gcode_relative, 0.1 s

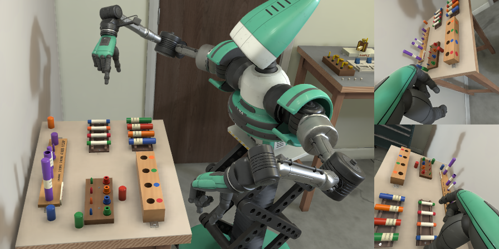R 490 -302 207, -12 13 -98, 66 75 2, 72, tips 15 -12 123, 15 105 124, 6 44 74, -10 40 66, -21 39 60. L 526 422 186, 18 3 -98, -23 97 -1, 14, tips 15 -26 125, 15 -67 126, 6 -43 74, -10 -40 66, -22 -39 59. Base. Camera 956 1001 843, -45 -73 -51, -88 47 9

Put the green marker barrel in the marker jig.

T1 G91 G1 X-11.3 Y5.5 Z-5.3 A1.9 B3.8 C3.6 S71.9
T2 G91 G1 X0.0 Y0.0 Z0.0 A0.0 B0.0 C0.0 S14.1
